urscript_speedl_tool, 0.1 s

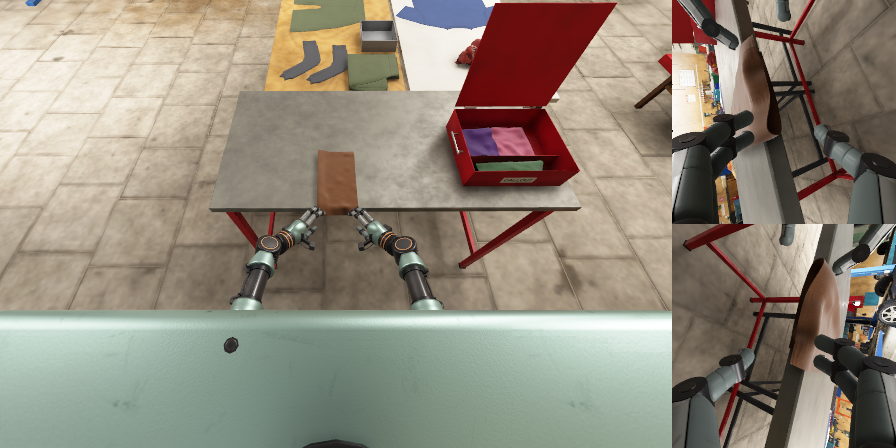R 74 786 410, -53 50 69, -31 -87 39, 61, tips 0 -40 146, 12 39 147, -12 39 147. L -69 784 411, 54 50 68, -30 87 -39, 62, tips 0 40 146, 12 -39 147, -12 -39 147. Base. Head 0 63. Camera 1638, 0 89 45, 100 0 0

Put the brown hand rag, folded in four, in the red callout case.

speedl(in_tool([0.015, 0.042, 0.087, 0.00, 0.00, 0.00]), a=5) # right
rq_move(131) # right
set_thumb([0.000, 0.000, 0.000]) # right
set_index([0.000, 0.000, 0.000]) # right
set_middle([0.000, 0.000, 0.000]) # right
speedl(in_tool([-0.021, -0.041, 0.068, 0.07, -0.02, 0.04]), a=5) # left
rq_move(128) # left
set_thumb([0.000, 0.000, 0.000]) # left
set_index([0.000, 0.000, 0.000]) # left
set_middle([0.000, 0.000, 0.000]) # left
set_base([0.000, 0.000, 0.00])
set_head([0.00, 0.00])
